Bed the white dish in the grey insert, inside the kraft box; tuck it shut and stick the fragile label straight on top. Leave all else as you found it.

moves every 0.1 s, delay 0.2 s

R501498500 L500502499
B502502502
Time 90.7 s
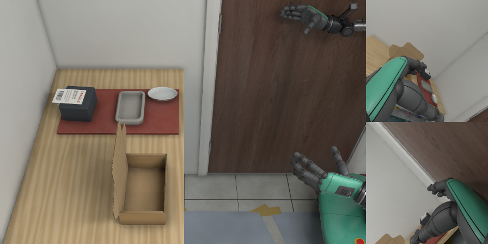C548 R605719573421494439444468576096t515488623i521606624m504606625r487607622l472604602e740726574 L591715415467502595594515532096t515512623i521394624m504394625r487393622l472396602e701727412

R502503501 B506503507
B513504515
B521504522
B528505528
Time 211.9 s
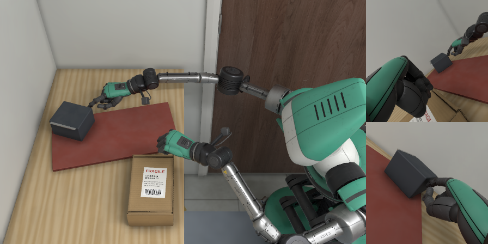C548 R427790528451587493414450488000t532578595i529610621m505540564r490537558l478537555e555781559 L488765461451581533572559463000t521456581i517452625m506456574r490460566l478461560e584777379

L496532547499502505500e489517531
L497531539500502504500e491517529
L498531532500501503500e493519525
L498528522500501502500
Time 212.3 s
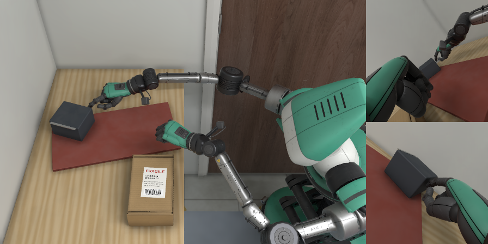C548 R427790528451587493414450488000t532578595i529610621m505540564r490537558l478537555e555781559 L485777481447578533567563460000t521456581i517452625m506456574r490460566l478461560e579782391

L498528515
L498525508
L500524504
L500520502
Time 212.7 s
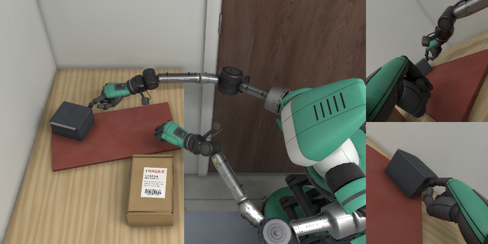C548 R427790528451587493414450488000t532578595i529610621m505540564r490537558l478537555e555781559 L484787489446577534565564460000t521456581i517452625m506456574r490460566l478461560e577789397

L501514502
L501508502
hold
L503502501
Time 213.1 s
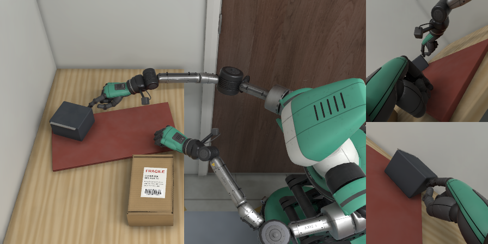C548 R427790528451587493414450488000t532578595i529610621m505540564r490537558l478537555e555781559 L482795490446577534565564460000t521456581i517452625m506456574r490460566l478461560e577794398

hold
hold
L502503501
L502506501
L502508501
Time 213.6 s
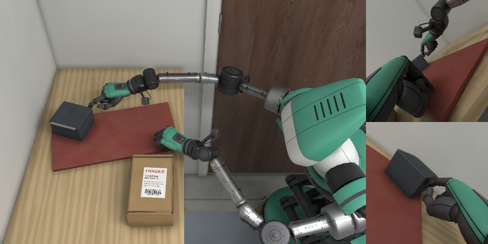C548 R427790528451587493414450488000t532578595i529610621m505540564r490537558l478537555e555781559 L482795490446577534565564460000t521456581i517452625m506456574r490460566l478461560e577794398

L503509501
L503508501
L502508502499500500500
L501507502
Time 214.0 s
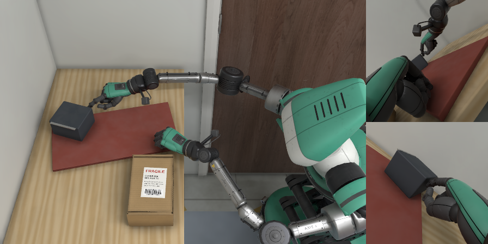C548 R427790528451587493414450488000t532578595i529610621m505540564r490537558l478537555e555781559 L483796490445576534565565460000t521456581i517451625m506456574r490460566l478461560e578795398

hold
hold
R503501498 Li501504499
R503500496 L501509502
R504500494 L501511502i501505498
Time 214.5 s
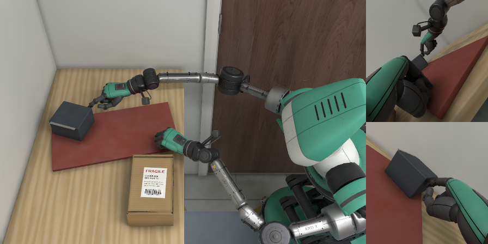C548 R427790528451587493414450488000t532578595i529610621m505540564r490537558l478537555e555781559 L483797490445576534564565460000t521456581i517449625m506456574r490460566l478461560e578796398

R505501494 L501512502i501506498
R506502493 L500513502
R506502492500498500500i502501500 L500514502i501505499
R507502490i503501500 L500515502i501506498
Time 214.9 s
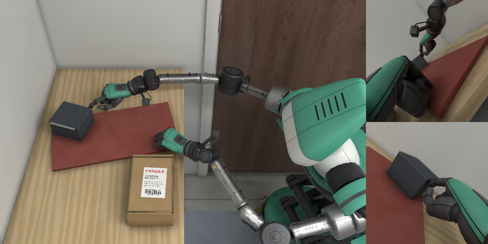C548 R428789526451587493414450488000t532578595i527609621m505540564r490537558l478537555e555781559 L483797490444576534564565460000t521456581i517448626m506456574r490460566l478461560e578797398

R507502487500497500500 L500516502i501509497
R507502484e490499482 L499516502i501510497
R507502481500497500500 L499517502
R506501479500496500500 Li502511496
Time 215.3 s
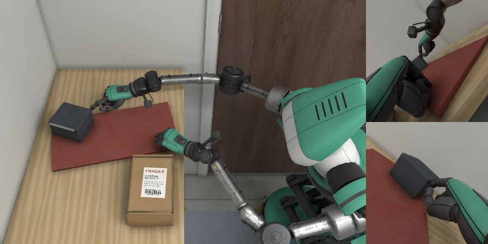C548 R430789523451587492414450487000t532578595i524610622m505540564r490537558l478537555e555781560 L483797490444575535564566460000t521456581i516448626m506456574r490460566l478461560e578797398

R506502478500495500500i510501499 Li502512496
R505502478i512501499 Li502512496
R504502481501495500500i514501499
R502503486i514502499 Li502514495
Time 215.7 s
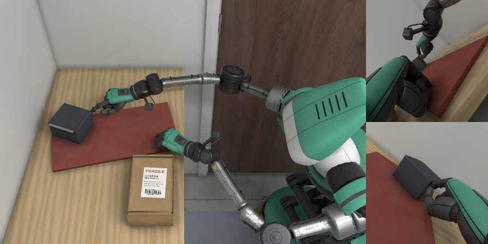C548 R431789520451587492414450488000t532578595i519610622m505540564r490537558l478537555e555781560 L483797490444575535563566460000t521456581i516447626m506456574r490460566l478461560e578797398

Ri514502499 L499518503i503515495
Ri514503499 Li503516494
Ri514503498 L499518502i503516494
Ri515504498 Li502517493
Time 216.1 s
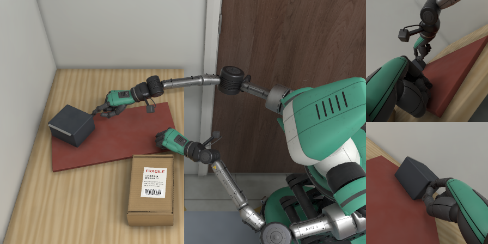C548 R432789516450586491415449487000t532578595i523607622m505540564r490537558l478537555e555781559 L483797490444575535563566460000t521456581i516448626m506456574r490460566l478461560e578797398

R501504490i515505497
R502504487501495499500i515505497 Li502518493
R502504482i516505497
R502504480501495499500i515506496 Li504519492
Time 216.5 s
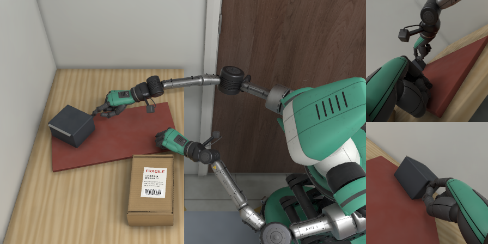C548 R432789516450586491415449487000t532578595i526606622m505540564r490537558l478537555e555781559 L483797490444575535563566460000t521456581i516448626m506456574r490460566l478461560e578798398

R501505478501495499500 Li504520492
R500505478501495499500i512508496 Li504521491
R500505477501495499500i509508496
R499505477i508509495
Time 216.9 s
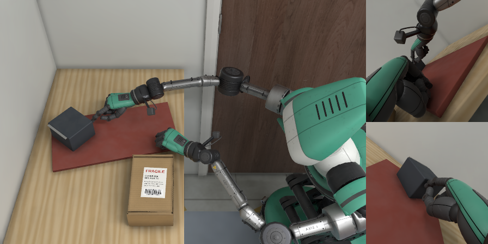C548 R432789512450586490415449485000t532578595i532606622m505540564r490537558l478537555e554781558 L483797490444575535563566460000t521456581i517449626m506456574r490460566l478461560e578797398

R499504479501496499500i506510495 Li504521491
R499505482501496499500i506511495
R499505487i506511495
Ri505511495
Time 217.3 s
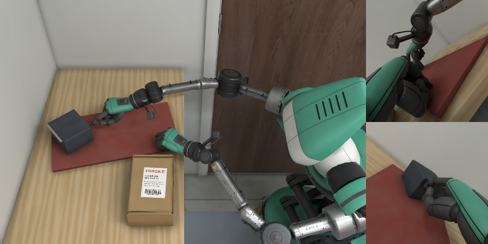C548 R432789505451586488416449482000t532578595i533605622m505540564r490537558l478537555e552781554 L483797490443575535563566460000t521456581i517450625m506456574r490460566l478461560e578797398

Ri505512495 Li504521491
Ri504513495 Li505522490
Ri506513494 Li505523490
Ri506515493 Li505522490
R499504493i505515493
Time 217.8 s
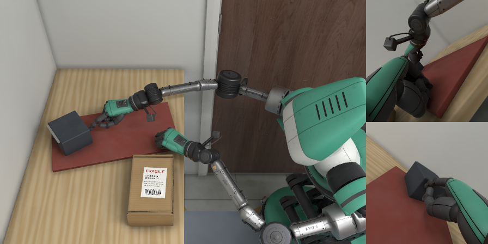C548 R431789503451586488416449480000t532578595i532606623m505540564r490537558l478537555e552781554 L483797490443575535563566460000t521456581i517450625m506456574r490460566l478461560e578797398

R498504489501498499500i505516493 Li505523489
R497504486501497499500i504516492 Li505522489
R496503485i504515492 Li505523489
R496502485500498500500i502513493 Li505524488
R496503483500498500500i502515493
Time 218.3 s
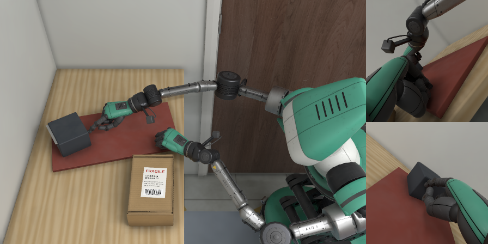C548 R431789500451587487416450478000t532578595i533609622m505540564r490537558l478537555e551781552 L483797490444575535563566460000t521456581i517450625m506456574r490460566l478461560e578797398

R495502484500498500500 Li505525488
R495502484500498500500i501514493
R494501486499498500500i501515492 Li506526487
R494501487499498500500i500515492
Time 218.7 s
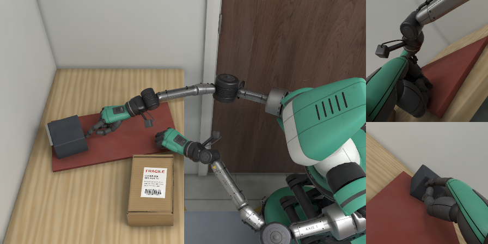C548 R429789495452587487417450477000t532578595i532610621m505540564r490537558l478537555e549781547 L483797490443575535563566460000t521456581i517450625m506456574r490460566l478461560e578797398

R495502489i499515492
R498502492500499500500
R506501499 Li506526487
R515501502i498515493e499500496
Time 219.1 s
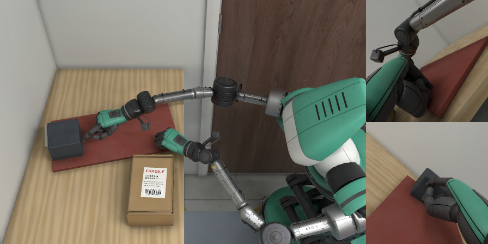C548 R427789490452587485417450474000t532578595i531610621m505540564r490537558l478537555e547780541 L483797490443575535563566460000t521456581i517451625m506456574r490460566l478461560e578797398

R521498503i498515493
R521496504i498498502 Li506525486
R518495501i499488506 L501519501
R513496499i500487507 Li506525487
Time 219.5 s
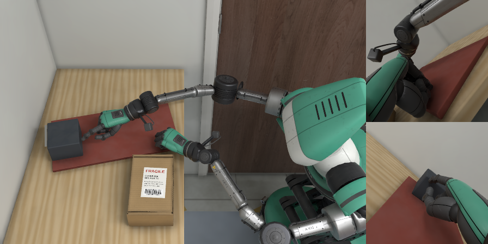C548 R430788489452586485418449474000t532578595i530624614m505540564r490537558l478537555e549780546 L483797490444575535563566460000t521456581i517452625m506456574r490460566l478461560e578797398

R507498499i500491504 Li506526486
R503501500
hold
Li506527485
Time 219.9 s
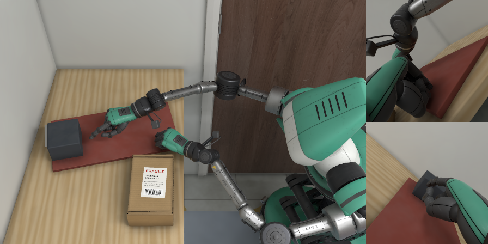C548 R436785489452586485418449474000t532578595i529612621m505540564r490537558l478537555e550779551 L483797490444575535563566460000t521456581i517451625m506456574r490460566l478461560e578797398

hold
Li506528485
hold
R500505501
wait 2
Li506528484
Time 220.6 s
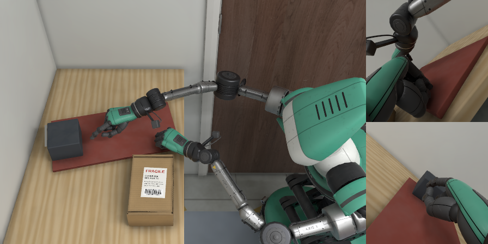C548 R436785489452586485417450474000t532578595i528610621m505540564r490537558l478537555e550779551 L483797490444575535563566460000t521456581i517451625m506456574r490460566l478461560e578797398

hold
L501518501
Rt501501500i500501499
Rt509504499i500509496m500496512r500500504l500500501 Li506528484
Rt518512494i499520489m500517548r499501530l500499514
Rt521518488i498524485m499570560r496536560l493515541
Rt517520481i498522482m499609529r493594544l483558545
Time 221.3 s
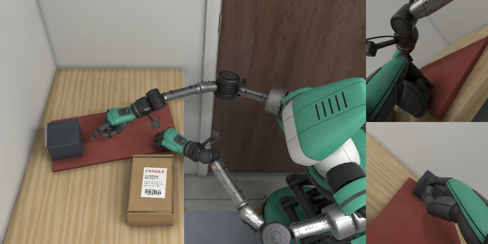C548 R435786489452586485417450474000t535579595i528612620m505539567r490537559l478537555e550780550 L483797490444575535563566460000t521456581i517451625m506456574r490460566l478461560e578797398

Rt506515483m499592495r493602511l481584517
Rt500509489r496568484l484567493
Rt499504495i499497503m500513489l496527487
Rt501494504i494480517m499488507r500502498l500506495
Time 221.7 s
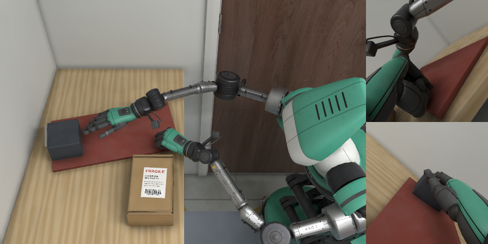C548 R435786489452586485417450474025t558601577i526641600m504642613r483629611l460604601e550780550 L483797490444575535563566460000t521456581i517451625m506456574r490460566l478461560e578797398

Rt498479512i491449528m499437516r502460516l503486509
Rt487464514i492421521m501403487r505415501l511445509
Rt473455504i497431509m503417460r507410466l517424483
Rt471462496i500460499m503459456r505445449l514441459
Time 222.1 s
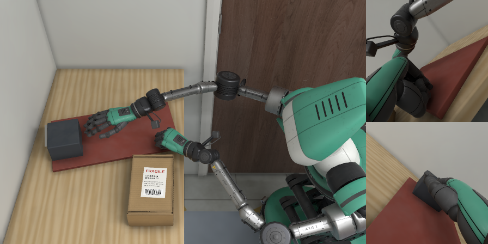C548 R435786489452586485417450474001t554591584i519608623m503607625r484616616l460609597e550780550 L483797490444575535563566460000t521456581i517451625m506456574r490460566l478461560e578797398

Rt479474493i500486497m501491477r503483462l510476463 Li506528485
Rt490488496i500496499m500498493
Rt497497498m500500494r500499495l501500494
Rt497497499i500495499 L501515501i506527486
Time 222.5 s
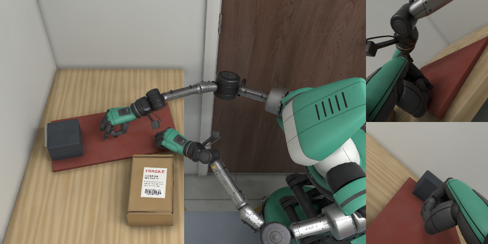C548 R435786489452586485417450474000t527549584i517554626m506544580r490541571l477538566e550780551 L483797490444575535563566460000t521456581i517451625m506456574r490460566l478461560e578797398

Rt498498499 L502510501i506527485
L508503498
Ri500499500 L521495493498500497500i506526485
L534489486498499496500i505523486
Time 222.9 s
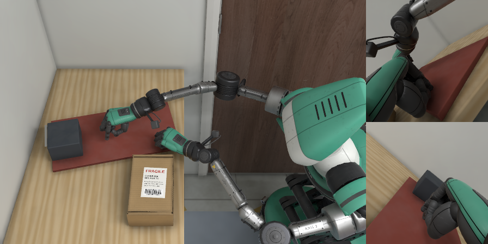C548 R435786489452587485417450474000t521544581i517548625m506544575r490540566l478538560e550780551 L483796490444575534564566460000t521456581i518455624m506456574r490460566l478461560e578796398

L544485481498498496500i504517488e508495471
R501501497 L547482475498497496500i500502499e511493468
R498503489498500500500 L545482469498496496500i499494503e513491467
R494503477497500500500 L539479462498495495500i498491505
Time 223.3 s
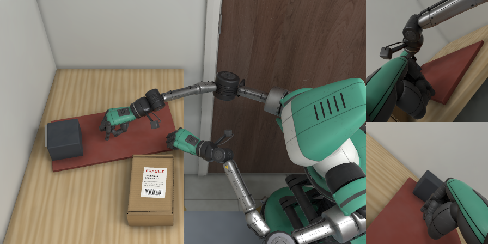C548 R435786489452586485417450474000t521544581i517547624m506544575r490540566l478538560e550780550 L496791483447578532567562460000t520458581i520468617m506456574r490460566l478461560e580795390

R490505466496501500500 L533478455497493495500i499493504
R488504461495501500500 L526476448497492495500i499495502
R489506462495501500500 L521476444497491495500i499497501
R492508468495500500500 L515477442497491494500i499495502e522486470
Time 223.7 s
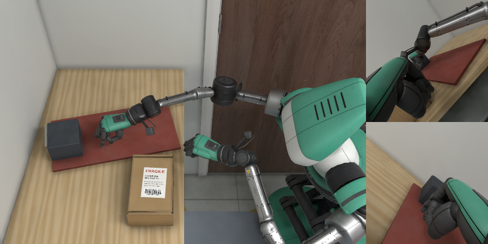C548 R431786479452586481417449477000t521544581i517547624m506544575r490540566l478538560e547779543 L511782467448582525574557464000t521457581i518457623m506456574r490460566l478461560e586791376

R496512475 L510478441498490494500e523487473
R500517484498500500500 L504480439498490495500i500498501e523490476
R503521492 L499482438498491495500i500499500
R505522498 L495485437498491495500
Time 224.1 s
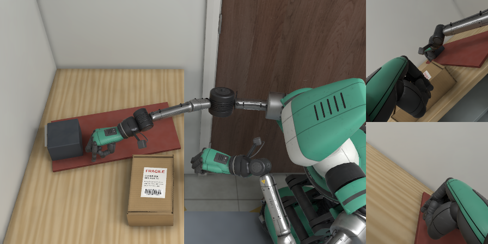C548 R425790466453585477417448480000t521544581i517547624m506544575r490540566l478538560e544779528 L516773443452586516582551473000t521456581i517453624m506456574r490460566l478461560e595784363

R506517500499500501500 L493485437498491495500
R508511500 L493486441498492495500i500501500
R509506501 L494488451498493496500i500500501
R509502501500500500500 L496493466499495497500i500501500
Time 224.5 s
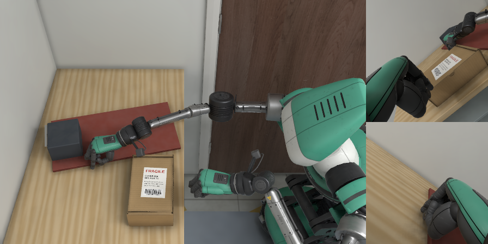C548 R424797465452585476417448480000t521544581i517547624m506544575r490540566l478538560e544781524 L514767417456589509588545482000t521456581i517452624m506456574r490460566l478461560e605781355

L499497484i500499500
Li500499500
hold
hold
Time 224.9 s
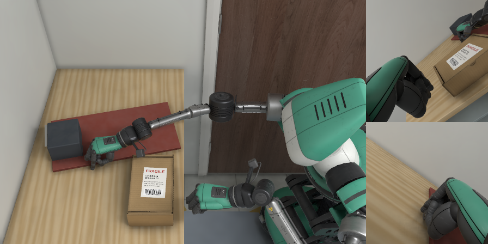C548 R424797465452585476417448481000t521544581i517547624m506544575r490540566l478538560e544782524 L512764405459591506590541486000t521456581i518453624m506456574r490460566l478461560e608779353

Li499498501
Ri500501500
R508502503
R507502506
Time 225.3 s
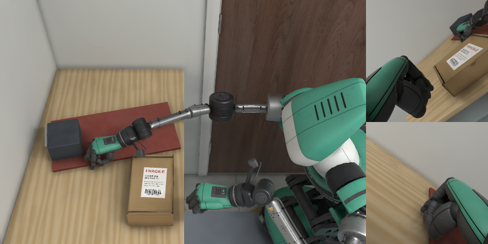C548 R424797465452585476417448481000t521544581i517547624m506544575r490540566l478538560e544782524 L512764405459591505590542486000t521456581i518454624m506456574r490460566l478461560e608779353

R507501509i499503501
R506501513
R506501515500501500500
R506502518500502500500
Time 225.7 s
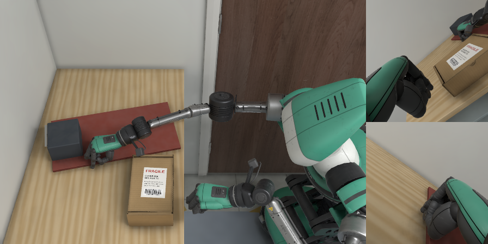C548 R423797467452585476417448481000t521544581i517547624m506544575r490540566l478538560e544782525 L512764405459591505590542486000t521456581i517452624m506456574r490460566l478461560e608779353

R505502524500504500500
R503502531500505500500 L501500502
R502502535500505500500
R502502536i499501500e498498493
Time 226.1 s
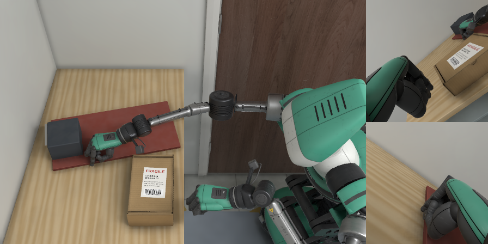C548 R423797469452584477417448482000t521544580i517549625m506544575r490540566l478538560e544783527 L512764404459591505590542487000t521456581i517452624m506456574r490460566l478461560e608779353

R502502530500504500500
R503502521
hold
Ri499503501
